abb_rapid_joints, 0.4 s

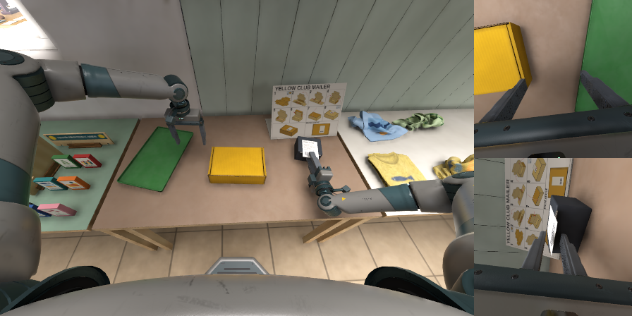R joints 58 54 -121 106 -48 -76 44, 626 -359 896, 99 -3 -14, -14 3 -99, 30. L joints 97 33 -117 91 95 -67 55, 650 209 981, 0 1 -100, 2 100 1, 110. Torso joints 829. Base. Head 0 53. Camera 130 -1 1546, 60 0 -80, 0 -100 0
T_ROB_R: MoveAbsJ [57.7,53.9,-121.0,106.0,-48.3,-76.4,44.4], vmax, fine, tool0;
T_ROB_R: g_MoveTo 29.8;
T_ROB_L: MoveAbsJ [96.5,33.0,-116.7,91.4,94.9,-66.9,54.8], vmax, fine, tool0;
T_ROB_L: g_MoveTo 109.9;
Set_torso [828.9];
Set_base [0.0,0.0,0.0];
Set_head [0.1,52.8];

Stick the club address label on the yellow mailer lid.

T_ROB_R: MoveAbsJ [57.7,53.9,-120.9,105.9,-48.2,-76.4,44.4], vmax, fine, tool0;
T_ROB_R: g_MoveTo 0.0;
T_ROB_L: MoveAbsJ [96.5,32.8,-116.7,91.1,95.1,-67.0,54.7], vmax, fine, tool0;
T_ROB_L: g_MoveTo 68.5;
Set_base [-0.1,0.0,0.0];
Set_head [0.2,52.8];
